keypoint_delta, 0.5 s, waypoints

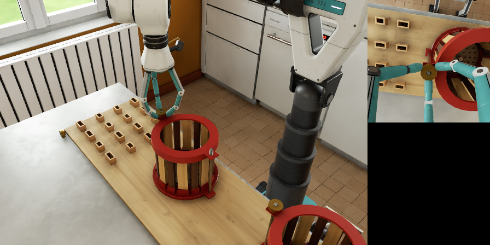R -72 549 738, 0 100 0, 30 0 -95, 26, tips 0 -19 198, 17 9 199, -17 9 199. Base. Camera 1635, -1 62 78, 100 2 0

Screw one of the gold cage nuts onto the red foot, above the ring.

R500499500502501508499501492t500497500i503502500m496503500 B500500500
